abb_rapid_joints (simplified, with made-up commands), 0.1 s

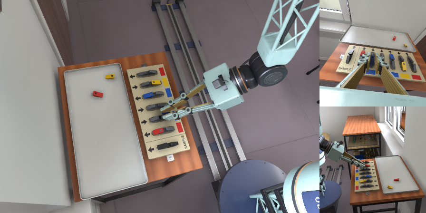R joints 63 56 139 -54 -60 -15, 523 -433 64, 79 0 -61, -1 -100 0, 15. Torso joints 165. Base. Camera 729 -169 805, -22 -36 -91, -96 26 13
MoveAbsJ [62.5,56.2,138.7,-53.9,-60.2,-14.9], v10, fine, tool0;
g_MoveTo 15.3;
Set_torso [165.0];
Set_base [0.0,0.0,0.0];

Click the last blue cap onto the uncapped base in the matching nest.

MoveAbsJ [62.5,56.1,138.6,-53.9,-59.9,-14.7], v10, fine, tool0;
g_MoveTo 0.0;
Set_base [0.0,-0.2,0.0];
